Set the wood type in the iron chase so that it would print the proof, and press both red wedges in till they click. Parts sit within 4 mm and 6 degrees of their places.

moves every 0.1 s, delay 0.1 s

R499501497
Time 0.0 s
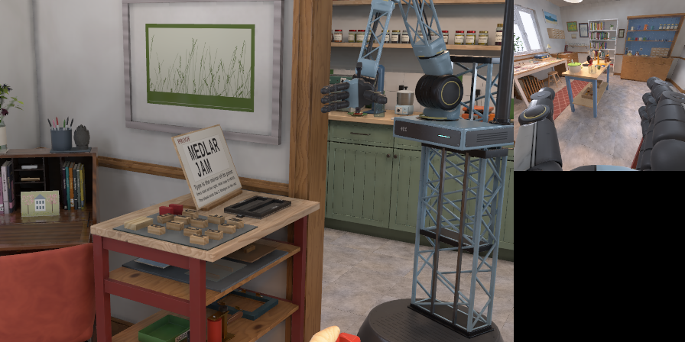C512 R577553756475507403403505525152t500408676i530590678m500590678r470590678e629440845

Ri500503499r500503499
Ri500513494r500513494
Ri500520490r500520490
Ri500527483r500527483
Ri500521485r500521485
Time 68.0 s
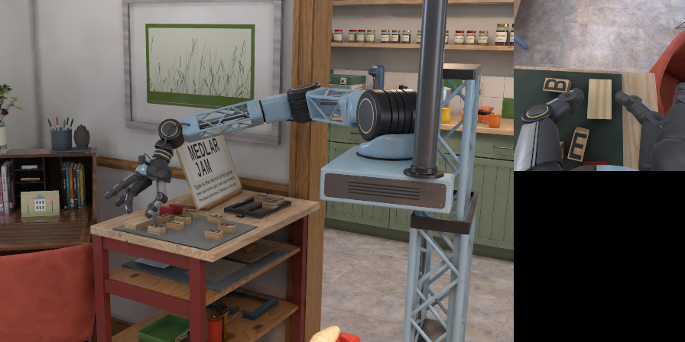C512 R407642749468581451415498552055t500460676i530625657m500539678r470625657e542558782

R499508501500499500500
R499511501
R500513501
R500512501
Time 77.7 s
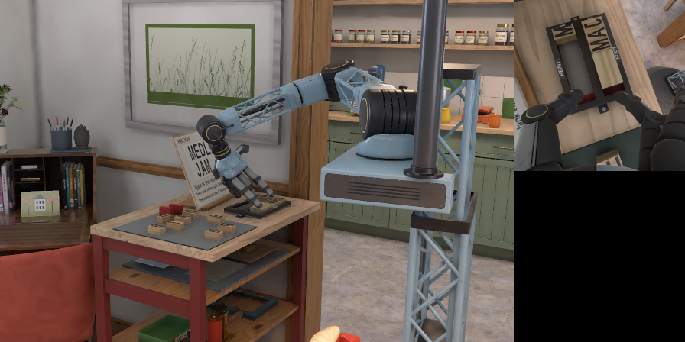C512 R487640788539589526557499418055t500459676i530624657m500538679r470624657e568541788

R442501478496537514500
R442500477498537514500e478521496
R443499477500537514500e481520496
R443500477501538514500
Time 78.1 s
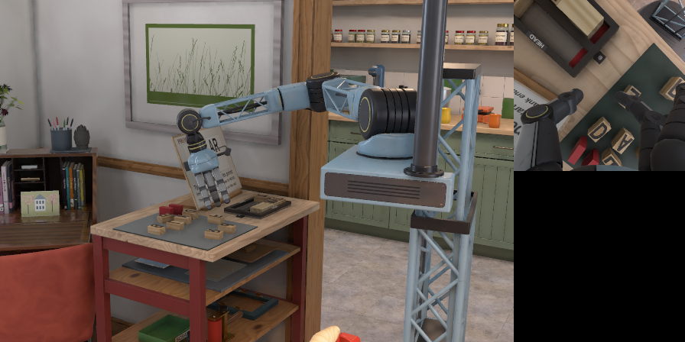C512 R463639778530595501509498400055t500459676i530624657m500538679r470624657e556550786

R443499476503538514500
R443500476505537514500
R448502478506533512500
R455504481506529510500e480506493
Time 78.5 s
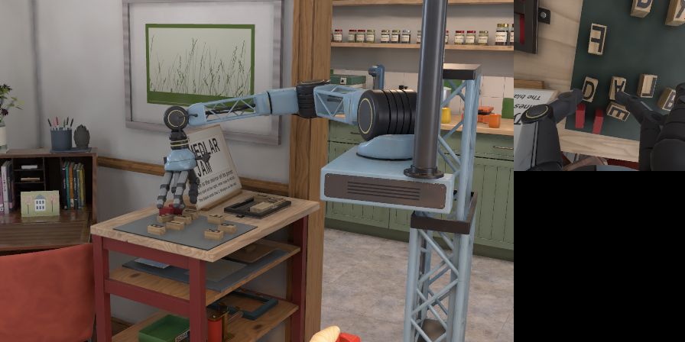C512 R440639768511599494457499410055t500459676i530624657m500538679r470624657e547554784

R469504487504520508500e487507495
R483503492503511505500e495505498
hold
hold
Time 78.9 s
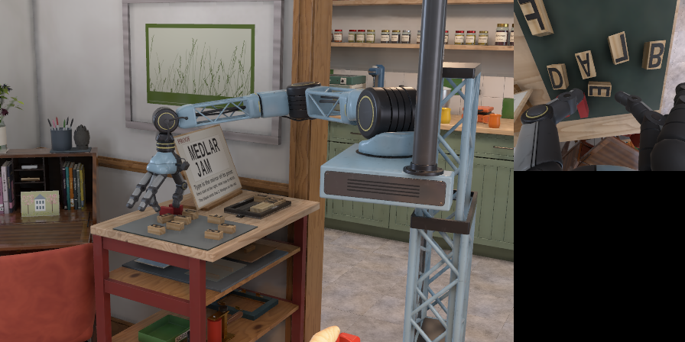C512 R426640762500600498432498427055t500459676i530624657m500538679r470624657e540555781

hold
hold
hold
hold
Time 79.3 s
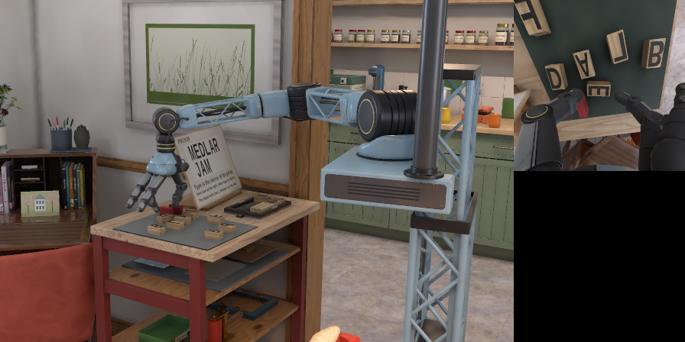C512 R426641762499600498432498427055t500459676i530624657m500538679r470624657e541556781

R499504501
R498508502
R498512502
R499512502
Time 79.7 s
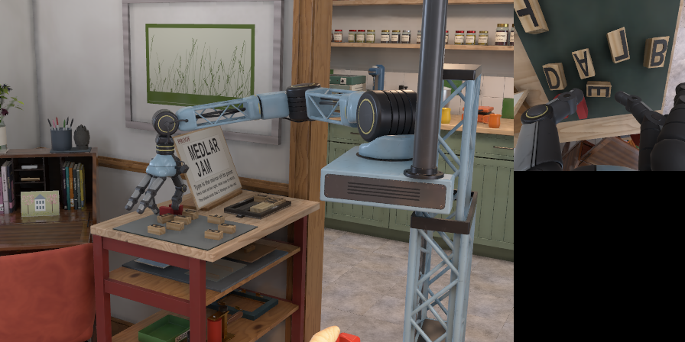C512 R426643762499600498432498427055t500459676i530624657m500538679r470624657e540557781

R500511501
R500510500t500502500m500497500
R500507499t500505500m500494500
R501504500t500505500
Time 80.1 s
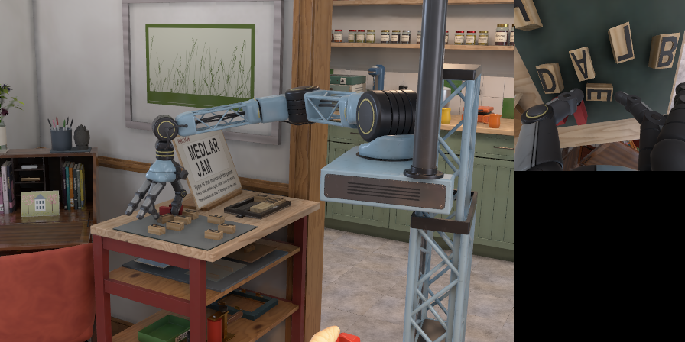C512 R426648763499600498432498427053t500460676i530624657m500537679r470624657e540559781

R500501500t500505500m500494500
Rt500501500m500497499
Rt500501499i500497503m500496498r500497503
Ri500495505r500496504
Rt500502499i500493506m500497499
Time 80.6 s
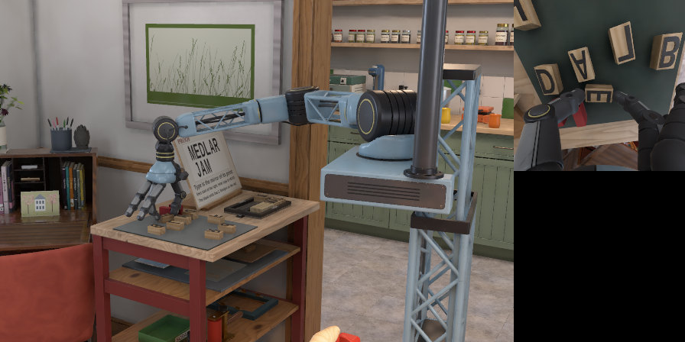C512 R426648763499600498432498427047t500463676i530624657m500533678r470624658e540560781

Ri500496503
hold
R500497500i500498501
R500493500
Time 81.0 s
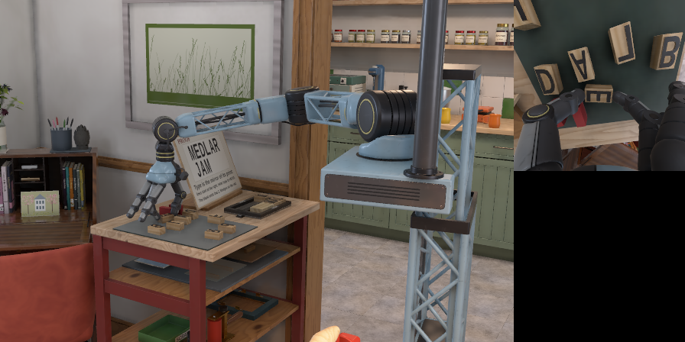C512 R426648763499600498432498427047t500462676i530618662m500533678r470619662e539560781

R502486501
R505478503
R514477510e516489506
R526483520e530492510
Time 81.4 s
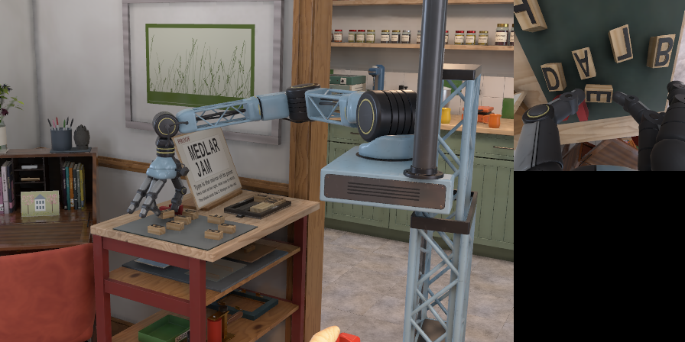C512 R426643763499600499432498427047t500462676i530616664m500533678r470619662e541556781

R539492530500498500500e541495513
R547497537500495500500e550496513
R551499539500487500500e552498512
R553501540500476499500e550501509
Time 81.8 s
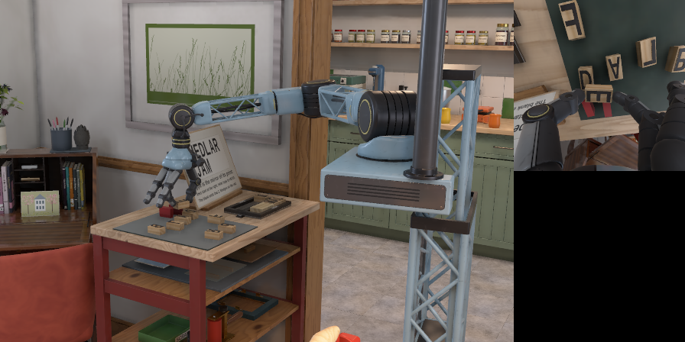C512 R440638774498600499434498425047t500463676i530616664m500533678r470619662e556554786

R551501539500468499500
R547500537500466499500
R544500534500465499500
R543500533500465499500e538500502
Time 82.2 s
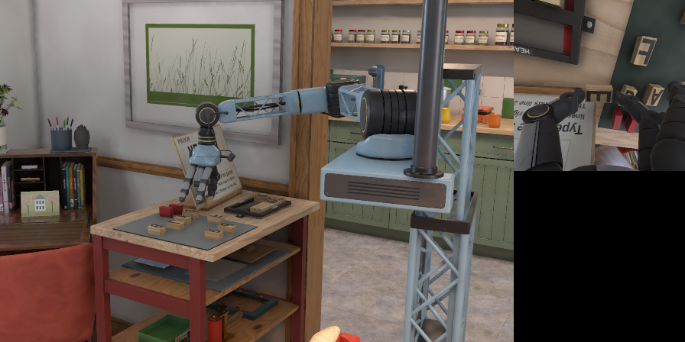C512 R460639790499600498468498405047t500463676i530616664m500533678r470619662e575553790

R544500534500465500500
R545500534500466500500
R544499534500465499500
R542499532500465499500e533500497
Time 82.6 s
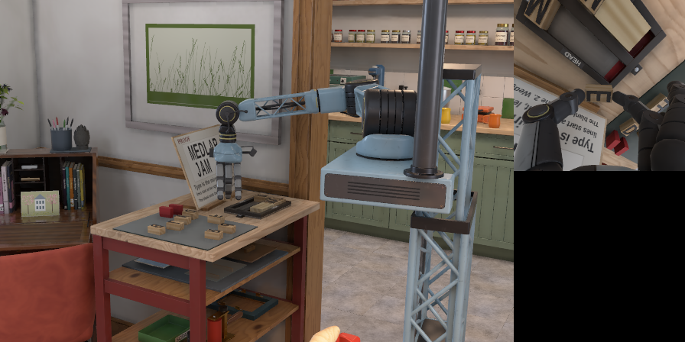C512 R477639804500600498516498401047t500463676i530616664m500533678r470619662e591553790

R541500532500465500500
R541501531500465500500
R535502527501466499500
R527503520501468499500e517501497
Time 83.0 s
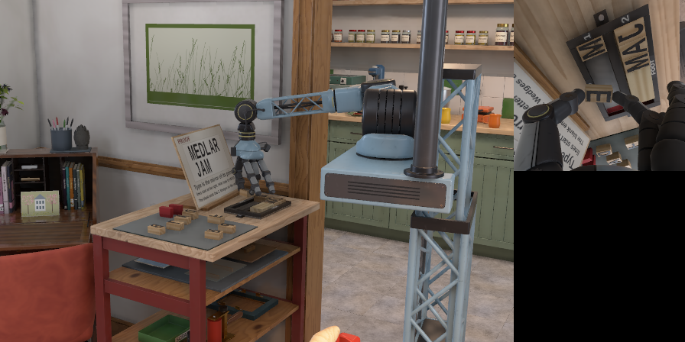C512 R494639817501600498561498421047t500463676i530616664m500533678r470619662e604553789

R516504512500477500500
R507503505500486500500
R501501501
hold
